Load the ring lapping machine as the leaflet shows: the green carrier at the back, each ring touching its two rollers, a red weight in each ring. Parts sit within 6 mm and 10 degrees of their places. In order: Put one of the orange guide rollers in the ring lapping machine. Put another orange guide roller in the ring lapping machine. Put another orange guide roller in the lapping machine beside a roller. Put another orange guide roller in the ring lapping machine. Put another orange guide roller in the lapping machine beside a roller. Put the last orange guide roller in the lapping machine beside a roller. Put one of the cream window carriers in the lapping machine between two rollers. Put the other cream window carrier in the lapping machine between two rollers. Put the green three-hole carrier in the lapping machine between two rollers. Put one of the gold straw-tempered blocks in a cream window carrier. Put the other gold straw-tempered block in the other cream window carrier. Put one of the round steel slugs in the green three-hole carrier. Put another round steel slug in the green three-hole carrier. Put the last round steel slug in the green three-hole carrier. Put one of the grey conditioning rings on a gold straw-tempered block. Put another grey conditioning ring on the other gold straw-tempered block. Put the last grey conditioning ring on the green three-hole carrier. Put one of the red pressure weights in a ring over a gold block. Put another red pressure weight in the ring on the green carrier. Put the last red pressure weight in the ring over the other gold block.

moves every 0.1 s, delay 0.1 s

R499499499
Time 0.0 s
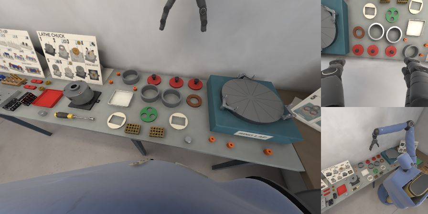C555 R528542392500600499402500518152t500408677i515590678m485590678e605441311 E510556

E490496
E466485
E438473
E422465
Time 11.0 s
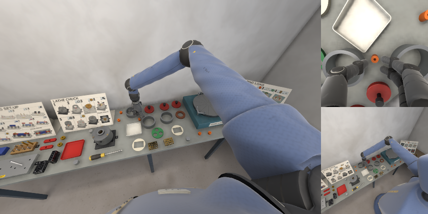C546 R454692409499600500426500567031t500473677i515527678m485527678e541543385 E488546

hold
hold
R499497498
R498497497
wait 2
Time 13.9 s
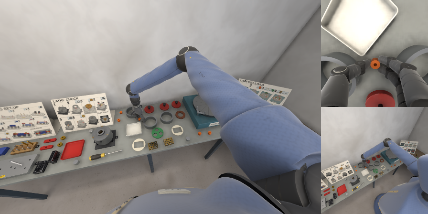C546 R454702409500600500426500567018t500478677i515519678m485519678e538550385 E488546

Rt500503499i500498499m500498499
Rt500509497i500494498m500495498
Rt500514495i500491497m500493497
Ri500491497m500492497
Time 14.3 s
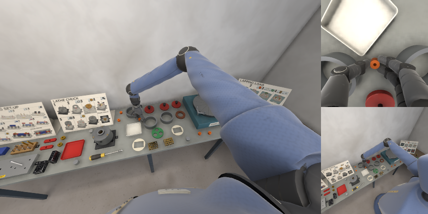C546 R454702409500600500426500567016t500479677i515518678m485517678e538550385 E488546

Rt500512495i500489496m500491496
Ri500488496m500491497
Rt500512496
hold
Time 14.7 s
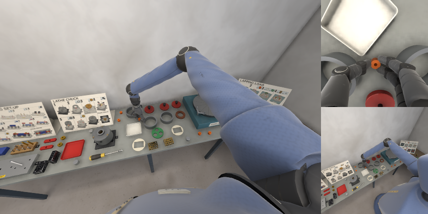C546 R454702409500600500426500567013t500481676i515518678m485516677e538550385 E488546

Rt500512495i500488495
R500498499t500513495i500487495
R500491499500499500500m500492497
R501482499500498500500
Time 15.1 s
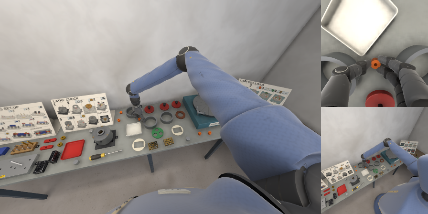C546 R454702409500600500426500567013t500481676i515518678m485515677e538550385 E488546

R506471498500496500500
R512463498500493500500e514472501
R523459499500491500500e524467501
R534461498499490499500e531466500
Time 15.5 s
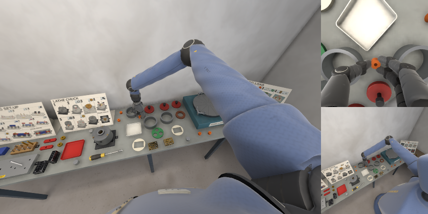C546 R457690409500600501422499562012t500481676i515518678m485515677e543541385 E488546

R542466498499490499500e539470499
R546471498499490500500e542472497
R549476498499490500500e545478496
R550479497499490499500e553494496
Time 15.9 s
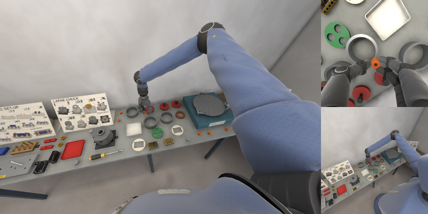C546 R475676409500600500413499549012t500481676i515518678m485514677e561525384 E488546

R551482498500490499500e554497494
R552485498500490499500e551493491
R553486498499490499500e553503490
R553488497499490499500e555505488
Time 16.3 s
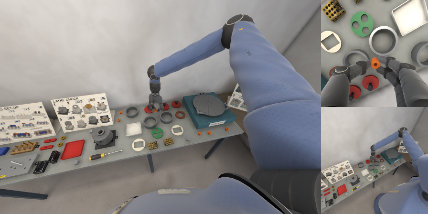C546 R497668408499600501406499535013t500481676i515518678m485515677e584521381 E488546

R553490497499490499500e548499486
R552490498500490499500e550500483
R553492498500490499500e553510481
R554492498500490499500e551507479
